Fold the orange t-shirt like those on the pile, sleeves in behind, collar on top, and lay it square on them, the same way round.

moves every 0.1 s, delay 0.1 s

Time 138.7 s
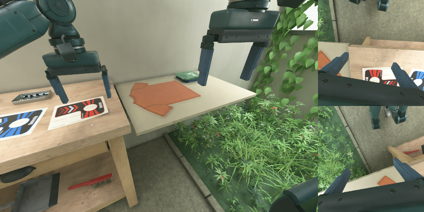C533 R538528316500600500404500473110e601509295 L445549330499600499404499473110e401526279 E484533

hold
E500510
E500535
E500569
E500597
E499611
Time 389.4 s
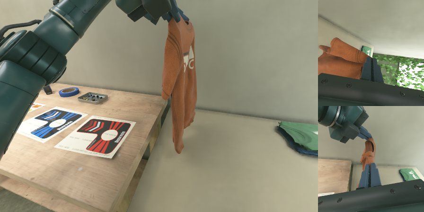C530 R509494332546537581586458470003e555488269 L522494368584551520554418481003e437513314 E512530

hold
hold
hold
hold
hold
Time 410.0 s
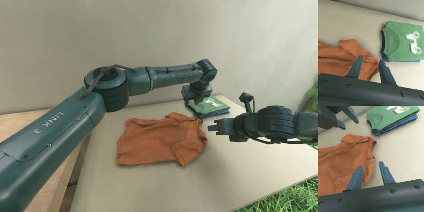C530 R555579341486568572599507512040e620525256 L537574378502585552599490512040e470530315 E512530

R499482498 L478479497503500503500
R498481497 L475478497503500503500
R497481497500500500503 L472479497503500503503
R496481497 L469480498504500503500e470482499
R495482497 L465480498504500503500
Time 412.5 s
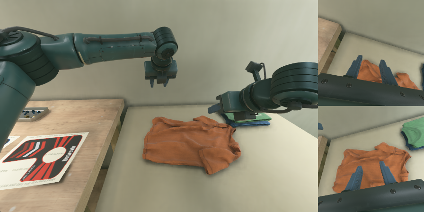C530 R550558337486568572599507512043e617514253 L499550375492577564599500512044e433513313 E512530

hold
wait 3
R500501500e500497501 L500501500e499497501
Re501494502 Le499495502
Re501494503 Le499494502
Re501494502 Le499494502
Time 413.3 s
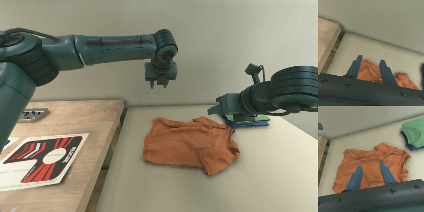C530 R550560337486568572599507512043e617515253 L499552375492577564599500512044e433514313 E512530

Re501493503 Le499493502
Re501491503 Le499491502
Re501490504 Le499490503
Re501490505 Le499490503
R499501499e501490505 Le499489503
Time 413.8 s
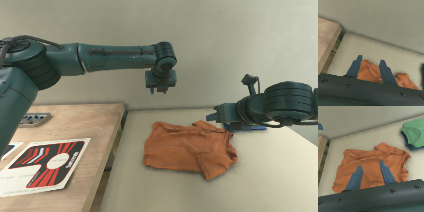C530 R550567337486568572599507512043e618517255 L498559375492577564599500512044e432516314 E512530

Re501490505 L500501500e500489503
Re501490505 Le500489503
Re501490505 Le500489503
Re501490505 Le500489503
Re501491505 Le500489503
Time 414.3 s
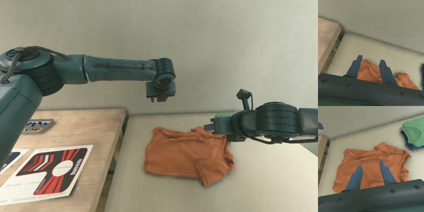C530 R550577337486568572599507512043e618522257 L499570375492577564599500512044e432520316 E512530

R500500499e501491505 Le500490503
Re501491505 Le501489503
Re501491505 Le501489503
Re500491505 Le501489503
Re500492505 Le502489503
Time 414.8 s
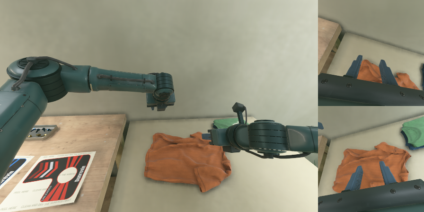C530 R550588337486568572599507512043e618528260 L498580375492577564599500512044e432525318 E512530

R500500500e500492505 Le502489503
Re500492505 L501500500e502489503
Re500492504 Le502489503
R499499500e500492504 Le502489502
R499499499500500501500e500493503 Le502490502
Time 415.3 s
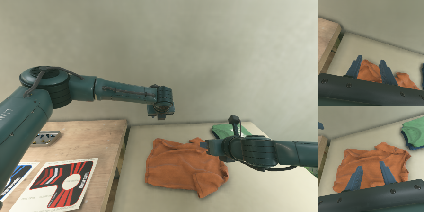C530 R550599337487568572599507512043e618534263 L499591375492577564599500512044e433530319 E512530

Re500493503 Le502491502
Re499493503 Le502491502
Re499494503 Le502491502
Re499494503 L500499501e502491502
R500499500 Le501493501
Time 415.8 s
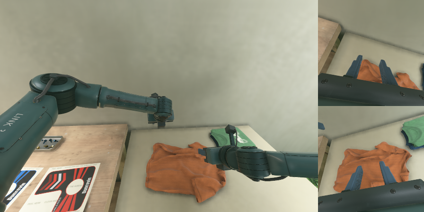C530 R550609337486568572599507512043e618541265 L499601375492577564599500512044e435535320 E512530

Re499497501 Le501495501
hold
L500498500
Re500498501 Le500498500
hold
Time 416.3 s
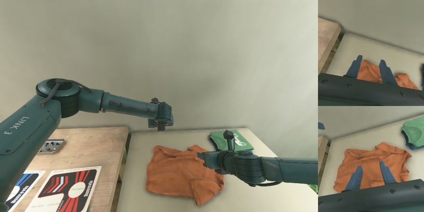C530 R550614337486568572599507512043e617544266 L499606375492577564599500512044e435538321 E512530

hold
hold
hold
hold
E491512
E472535
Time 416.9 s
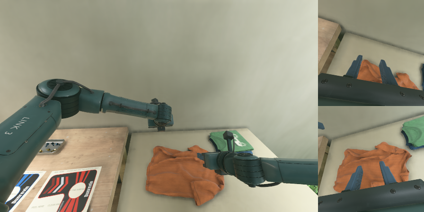C530 R550614337486568572599507512043e617544266 L499607375492577564599500512044e435538321 E512530

L500500500 E453560
E446570
E456557
hold
hold
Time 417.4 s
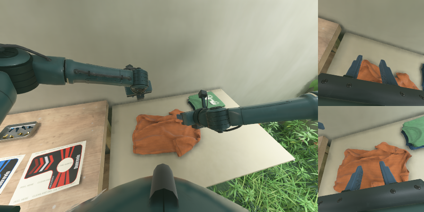C545 R526608347472568568594507532043e607538291 L468601374479577561595500532044e417532307 E500545

hold
hold
hold
hold
R498500499499500499500 L500501500
R487503492498502498500 L498506502501502499500
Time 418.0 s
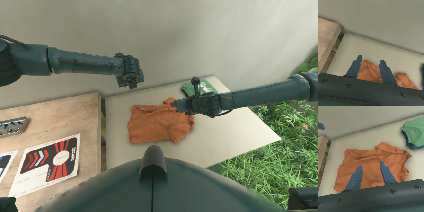C548 R521607349469568566593507536043e604537296 L462600373477577560593500536044e414531304 E498548

R474506485498504497500 L495511504501504497500
R468509482498504496500 L493514504501505497500
R469509483498505496500e461507522 L494515504502505497500
R471509484497505496500e459504520 L495514504502505497500
R472509484497505496503 L495514504502505497500
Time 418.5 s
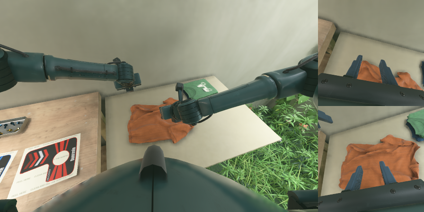C548 R507611341478572566596503529043e590540305 L460606375485576563596495529044e410534303 E498548

R473509485497505496500 L495515504502505497500
R474510486497505496500 L496514503502504497500
R475511487497505496500 L497514503501504498500
R476511488498504496500 L497514503501505498500
R477511489498504496500 L498514503502505497500
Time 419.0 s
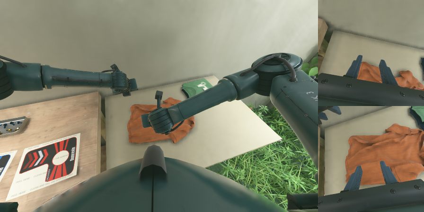C548 R493616334490577563598497520046e569545312 L458613377494575566597490520044e406539301 E498548

R478511490498504496500e465508501 L498515503502505497500
R479511491498503497500 L498515503
R479512492498501498500 L498515502
R480513492497500498500 L499515502
R480512492498500498500 L498515502
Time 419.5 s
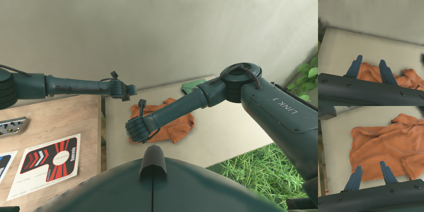C548 R481623329498580560598492515046e552551312 L457622378500574567598486515044e404545300 E498548

R481513493498500498500 L498515502
R482514493498500498500 L498515502
R482514493498500498500 L500515502
R483514493498500499500 L500516501
R485515494498500499500 L499515501
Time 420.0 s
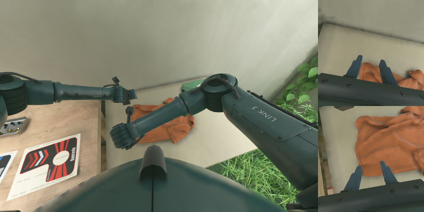C548 R470631325501582557598488515046e538558309 L456631379500574568598486515044e407551301 E498548

R486516495498500498500 L498515501
R486516495498500498500 L499515501
R488515495498500498500 L500515501
R493509497 L500509501
hold
